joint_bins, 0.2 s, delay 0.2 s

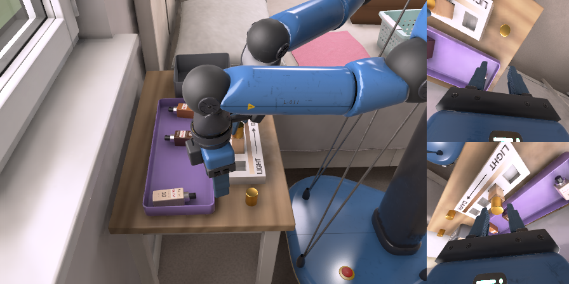R joints -45 13 81 -15 -92 81, 436 64 111, 22 -15 -96, 59 81 0, 41. L joints 4 10 85 5 -98 13, 485 227 101, -5 -9 -100, -28 96 -7, 46. Torso joints 740. Base. Camera 486 694 626, 1 -74 -67, -100 1 -2

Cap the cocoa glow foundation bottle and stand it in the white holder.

146 137 117 135 138 86 118 125 110 148 125 143 116 109 128 128 128 128
